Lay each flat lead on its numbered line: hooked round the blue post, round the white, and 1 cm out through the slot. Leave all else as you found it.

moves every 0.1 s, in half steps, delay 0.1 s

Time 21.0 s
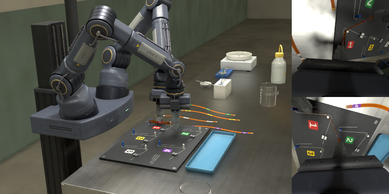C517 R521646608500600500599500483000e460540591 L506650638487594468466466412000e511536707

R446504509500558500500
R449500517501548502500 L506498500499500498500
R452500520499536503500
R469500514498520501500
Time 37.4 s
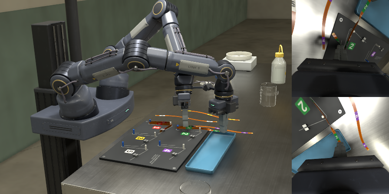C517 R564647598500600500582500557000e488571598 L532650621499594466489466407000e518545700

R458498466499560498500 L497498499501518502500
R451498471500562500500e466468470 L499500498501522502500e528528511
R445498478500566500500e463466473 L499500496499522503500
R441498485500568500500 L497500499501520502500
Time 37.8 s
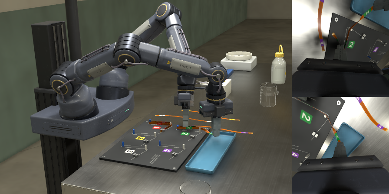C517 R555647591500600500599500516000e481564592 L531650620492594467477466409000e522549702

R436498494500570500500 L497498499500516500500
R437498502500568500500 L497498499499510498500
R440498511501566502500 L500498500500506500500
R445498518501552502500 L499498503
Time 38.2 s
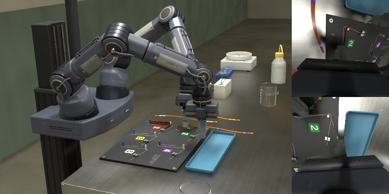C517 R543648589501600500594499466000e472554589 L531650619488594468466466412000e525552703

R451498522500538500500
R468498518500522500500
R486498509
hold
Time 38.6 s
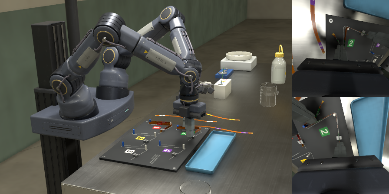C517 R533647592501600500580499440000e466547591 L531650619487594468465466413000e525553703

hold
hold
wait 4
L497498499
hold
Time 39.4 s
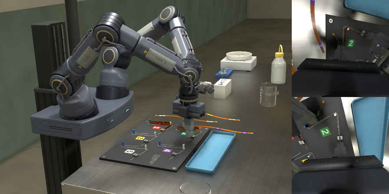C517 R533647593500600500579500439000e466547591 L531650619487594468465466413000e525553703

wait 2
R496498499
R495500498
R497506497
R497512499
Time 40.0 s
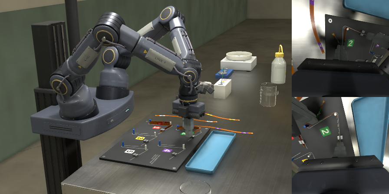C517 R533648593500600500579500439000e466546590 L531650619487594468465466413000e525553703

R497514499
R495514498
R495510498
hold
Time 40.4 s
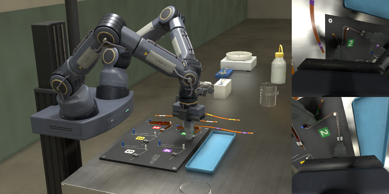C517 R533650593501600501579500439000e467548590 L531650619487594468465466413000e525553703

R498506501 L496500499
R501506504 L492498501
R499504504
hold
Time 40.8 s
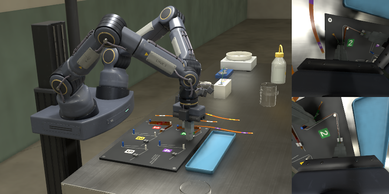C517 R533651593501600501579500439000e467548590 L531650619487594468465466413000e525552702

hold
hold
R497492499 L501498502
R497484499
R497482497 L503500501
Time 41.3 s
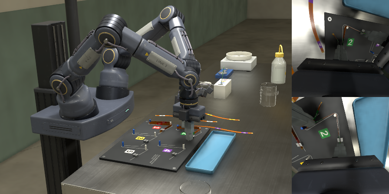C517 R533650593500600500579500439000e467548590 L530650619487594468465466413000e525552703

R495484498
L502498499
hold
hold
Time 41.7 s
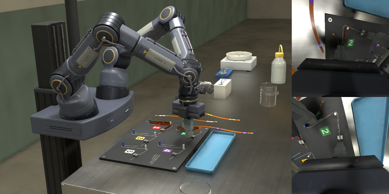C517 R532648593500600500579500439000e466546590 L531650619487594469465466413000e525553702

hold
R497498499 L501498502
R497498497
hold
hold
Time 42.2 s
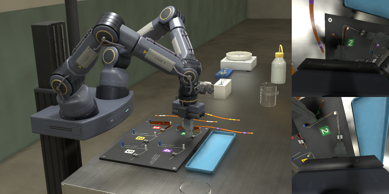C517 R532648592500600500579500439000e466546590 L531650619487594469465466413000e525553703

hold
R500500500 L504498501
R500502500 L506498500
R499504498 L506498500
R497508499 L506498500
R497510499
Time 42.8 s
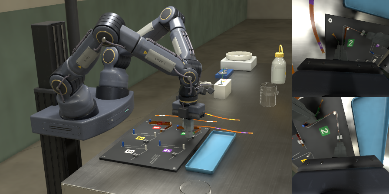C517 R532648592500600500579500439000e466547590 L531650619486594469465466413000e525553703

R497510499
R497508499
R497506499
R497504499
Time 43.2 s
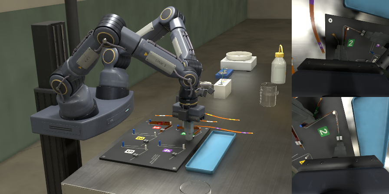C517 R533650592500600500579500439000e467548590 L531650619486594469465466413000e525553703

hold
hold
hold
R499500503
R500500506
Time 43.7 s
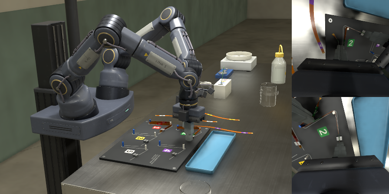C517 R533651592501600501579500439000e467548590 L531650619486594469465466413000e525553703

R503500508 L504498499
R503498509 L502498499
hold
R501498504
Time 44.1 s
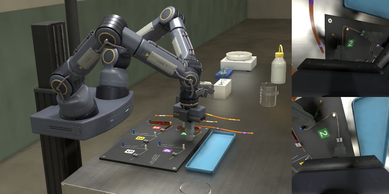C517 R533651593500600500579500439000e468548590 L531650619487594469465466413000e525553702

hold
hold
R498498501500500500510 L501498502499500498510
L501498502499500498508
hold
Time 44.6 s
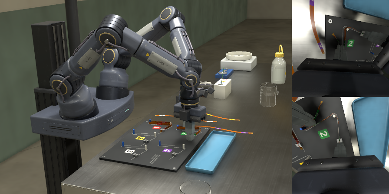C517 R534651593500600500579500439000e468548591 L531650619487594468465466413000e525553702

hold
hold
hold
hold
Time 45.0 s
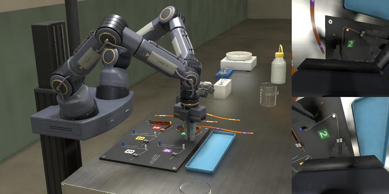C517 R534651593500600500579500439010e468548591 L532650619488594468465466413006e525553702

hold
R499480504500502500500 L501482508
R500462506500504500500 L505464519
R501456515498508501500 L512460532500502500500
R504462522498516501500 L518466543502502499500
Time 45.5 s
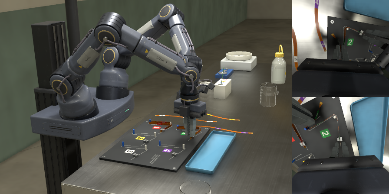C517 R534646594500600500578500437010e467547591 L533645622488594468465466413006e524550705

R508470527500524500500 L526472554506502498500
R508478527500528500504 L532478563508504497506
R501486525500532500500 L542488574511506496500
R491492527500534500509 L552496579514504493512
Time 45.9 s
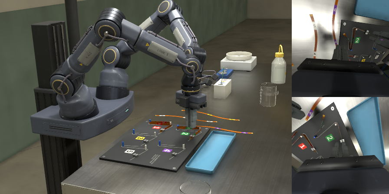C517 R535641599500600500567500426010e467543595 L538640632488595472463469412006e523546714

R479496531500534500500 L565498574516504492500
R471498536500530500513 L571498561516504492505
R464500547500530500500 L574500545516504492500
R461500563500530500500 L575500530516504492500e520528484
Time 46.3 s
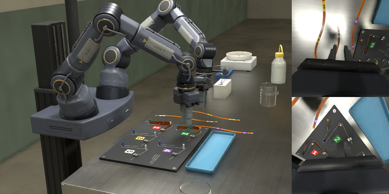C517 R531640606500600500544500410023e465539599 L554640649493599484458483411023e523545719

R465498579500528500500 L571498514514504493500
R472498591500528500500 L567498503514504493500
R482498609500530500500 L560498491512504493500
R491500620500532500500 L553500481511504494500
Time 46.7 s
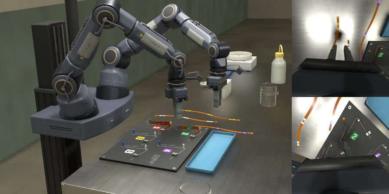C517 R524640624500600500524500403023e463534607 L569640651498600495455495411023e527551714

R503500625500532500500 L539500479507504495500
R513500623500532500500 L527500481503504497500
R524504623500532500500 L519502482501504497500
R533510620500532500500 L510508488499504498500
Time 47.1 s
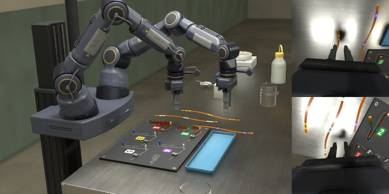C517 R525640648500600499502499400023e469533623 L577640647500600500452500412023e529558706

R542518610502534499500 L503516497500504500500
R543520601502534499500e546544568 L502520506500504500500
R538520580502528499500 L502520512499504498500
R528516558499522498500 L501516515499504498500
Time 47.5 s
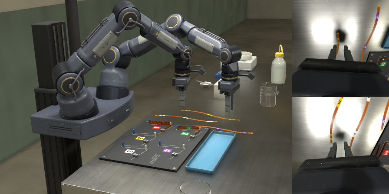C517 R535644675499600499475499403023e478540641 L579644646500600500449500414023e531561704

R516508532499514498500 L500508511
R507502512 L498500505
L498498501
R497500499502500499500
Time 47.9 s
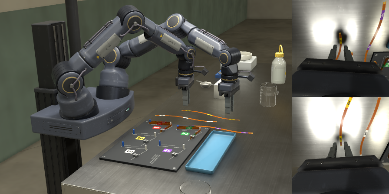C517 R538646681500600499466499406023e481545648 L580646649500600499448500415023e531561705

hold
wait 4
R497498497 L497498499
L497498497
hold
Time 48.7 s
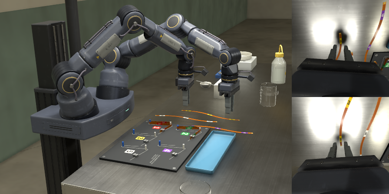C517 R538646681500600500466500406023e481545647 L580646648500600500448500415023e531561705

hold
hold
R486508503 L491508503
R476518504 L483520506
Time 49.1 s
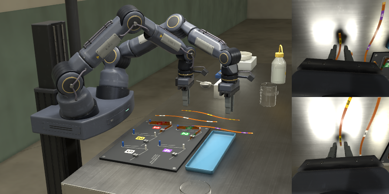C517 R538646681500600500466500406023e481545647 L580646648501600499448500415023e531561705

R474522505 L481524507
R479522506 L485524505
R486520503 L492522503500502500500
R494518500 L496520501
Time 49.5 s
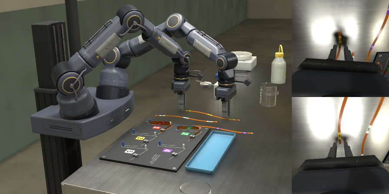C517 R534651682500600500466500406023e481545648 L577651649501600499448500415023e531561706

R497510499
hold
L497500499
R497502499500500500477 L497500499500500500477
R497500499
L497498499
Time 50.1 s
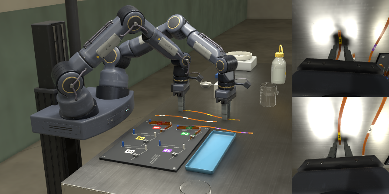C517 R533653682500600500466500406023e482545649 L577653650500600500447500415023e532562706

hold
hold
hold
hold
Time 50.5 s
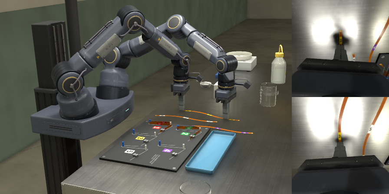C517 R533653682500600500467500406000e482545649 L577653650500600500447500415000e532562706

hold
R497482497 L496482499
R494464496 L496464499500498500500
R486458492500496500500 L492460496500494500500
R479462482500492500500 L490466495500492500500
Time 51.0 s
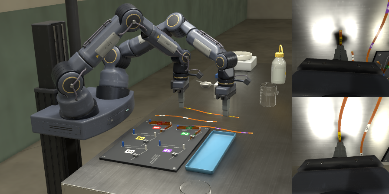C517 R532648682500600500467500406000e480543648 L576649649500600499448500414000e531560707

R464464464500484500500 L482466492500486500500
R448466451500478500500 L472468487500478500500e489482498
R432470436500474500500 L462472482500470500500e486480497
R423478424500468500500 L455480482500466500500
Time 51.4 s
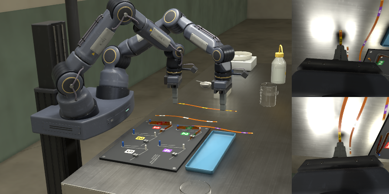C517 R524641673500600500479500402000e473535641 L572642647500600499460500408000e528556707

R420486414500464500500 L449486482500464500500
R420490410500464500500 L445490484500464500500
R424494409499464503500 L441494483500462500500
R427496410499464503500 L438496487501462502500
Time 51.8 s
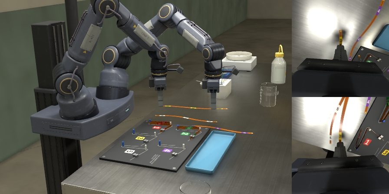C517 R507638654501600500506500400000e460527626 L561639643501600500486500401000e524550705

R430496406500464500500 L435496485501462502500
R431496406500464500500 L431496485500462500500
R431498404498462501500 L426498484500460500500
R435498403498460501500 L422498486500458500500
